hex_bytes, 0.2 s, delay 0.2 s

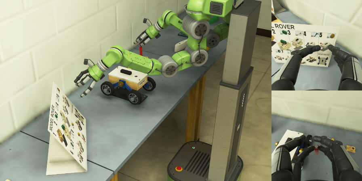R 19 999 2180, -70 69 18, 25 0 97, 19, tips 18 -37 147, 18 -2 139, -18 13 148, -18 -14 148. L -290 1013 1670, -75 65 -15, -19 0 98, 19, tips 18 38 146, 18 2 139, -18 -61 146, -18 61 147. Base. Camera 1293, 0 53 85, 100 0 0

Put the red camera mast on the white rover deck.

88357A7A8902826723DAF800800800800800800800800800800800800800800800800800800D81800800800800800800800800800800800800800800800
